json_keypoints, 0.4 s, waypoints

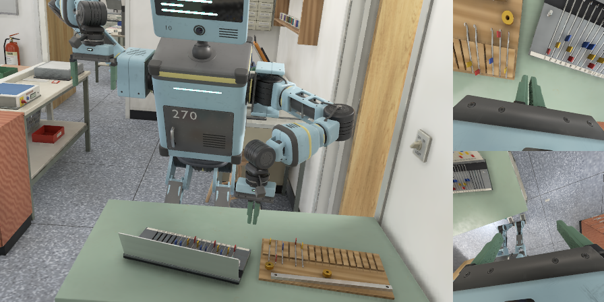R 365 -293 1171, 0 0 -100, 0 -100 0, 110. L 504 239 843, 0 0 -100, -8 -100 0, 5. Base. Camera 1640 227 1477, -93 -7 -35, -10 99 8
{"right": {"points": [364.2, -292.8, 1290.9, 364.6, -227.6, 1171.0, 364.6, -357.6, 1170.8]}, "left": {"points": [504.2, 238.7, 962.7, 503.0, 226.4, 842.7, 505.1, 251.3, 842.8]}, "base": [0.0, 0.0, 0.000]}

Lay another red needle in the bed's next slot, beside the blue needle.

{"right": {"points": [364.3, -292.8, 1290.6, 364.6, -227.7, 1170.7, 364.6, -357.7, 1170.6]}, "left": {"points": [470.3, 360.3, 952.9, 468.7, 346.9, 832.8, 469.7, 375.8, 833.1]}}
